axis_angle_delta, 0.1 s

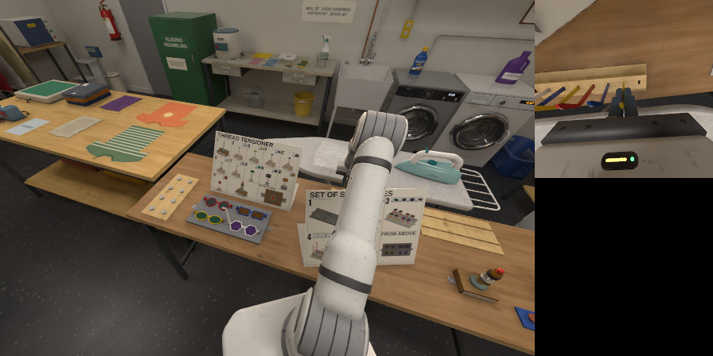R 584 -375 937, 2 -1 -100, 56 83 0, 3. Base. Head -13 44. Camera 4 131 1637, 70 -16 -69, -22 -97 0

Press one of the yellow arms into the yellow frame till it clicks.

position: -0.1 0.2 2.2; gripper: 0.0
base: 0.0 0.0 0.0
